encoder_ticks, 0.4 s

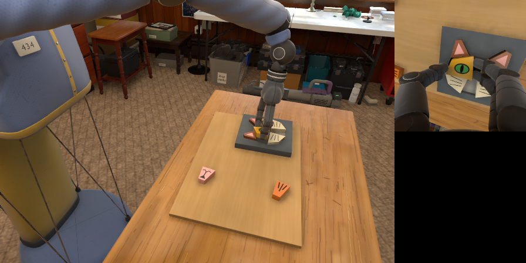R joints 105 -12 -124 65 -74 30 66, 820 177 834, -7 -18 -98, -13 98 -17, 53, tips 0 -38 176, 15 36 178, -15 38 178. Torso joints 608. Base. Camera 832 -646 1393, -24 78 -58, 96 29 0
3247,1916,641,2791,1201,2388,2804,53,0,-38,176,15,36,178,-15,38,178,608,0,0,2048

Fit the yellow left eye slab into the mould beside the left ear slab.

3244,1921,639,2794,1204,2382,2803,38,0,-29,175,15,30,177,-15,30,177,608,0,0,2048
